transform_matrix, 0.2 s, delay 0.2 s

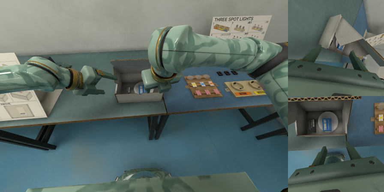R 440 -70 176, 37 -1 -93, 18 -98 8, 60. L 495 138 147, 46 -54 -70, 18 -72 67, 90. Base. Camera 182 -5 468, 60 -4 -80, -6 -100 0
right matrix: 0.910 0.183 0.372 0.440 0.200 -0.980 -0.009 -0.070 0.363 0.083 -0.928 0.176; gripper: 0.060
left matrix: 0.868 0.180 0.462 0.495 0.438 -0.717 -0.543 0.138 0.234 0.674 -0.701 0.147; gripper: 0.090
base: 0.000 0.000 0.000

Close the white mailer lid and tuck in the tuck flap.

right matrix: 0.816 0.445 0.369 0.434 0.482 -0.876 -0.010 -0.067 0.319 0.186 -0.929 0.181
left matrix: 0.897 0.312 0.313 0.498 0.440 -0.553 -0.707 0.148 -0.048 0.772 -0.634 0.168
